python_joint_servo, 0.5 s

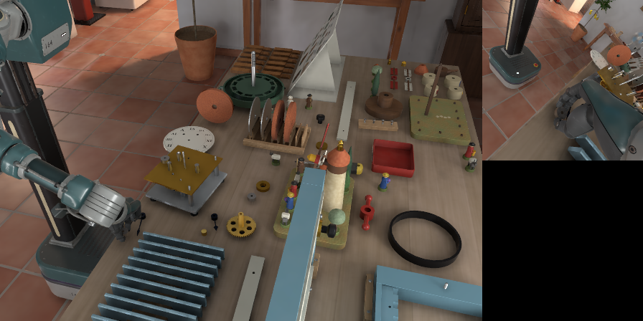R joints 58 59 -75 54 117 -87 -120, 481 -404 827, 0 0 -100, -30 95 0, 18, tips 14 30 124, 23 63 125, 6 63 125, -10 43 56, -22 42 51. Torso joints 732. Base. Camera 968 -1025 1622, -21 76 -62, 97 25 -2
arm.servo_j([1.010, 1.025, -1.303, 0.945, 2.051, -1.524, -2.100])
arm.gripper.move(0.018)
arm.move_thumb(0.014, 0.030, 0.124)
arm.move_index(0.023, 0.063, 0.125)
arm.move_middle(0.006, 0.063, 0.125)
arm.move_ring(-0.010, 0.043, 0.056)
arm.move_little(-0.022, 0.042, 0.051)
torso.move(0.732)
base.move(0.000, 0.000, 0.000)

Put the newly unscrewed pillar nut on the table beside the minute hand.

arm.servo_j([1.026, 1.009, -1.362, 0.914, 2.081, -1.500, -2.128])
arm.gripper.move(0.021)
arm.move_thumb(0.014, 0.028, 0.124)
arm.move_index(0.023, 0.064, 0.125)
arm.move_middle(0.006, 0.064, 0.125)
arm.move_little(-0.021, 0.042, 0.051)
